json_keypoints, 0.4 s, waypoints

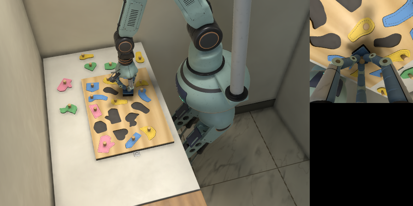R 293 -18 48, -1 0 -100, 14 -99 0, 8, tips 0 -11 146, 12 7 145, -10 5 146. Base. Camera 462 1026 1103, -18 -65 -74, -96 27 0
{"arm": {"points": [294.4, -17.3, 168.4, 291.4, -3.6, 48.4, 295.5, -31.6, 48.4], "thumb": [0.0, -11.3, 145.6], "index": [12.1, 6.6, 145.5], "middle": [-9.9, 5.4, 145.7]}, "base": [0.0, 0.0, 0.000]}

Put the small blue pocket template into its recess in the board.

{"arm": {"points": [293.2, -17.4, 161.4, 291.1, -7.4, 41.4, 293.9, -27.2, 41.4], "thumb": [0.0, -2.2, 140.7], "index": [0.0, -0.6, 138.5], "middle": [2.3, -1.7, 137.8]}}
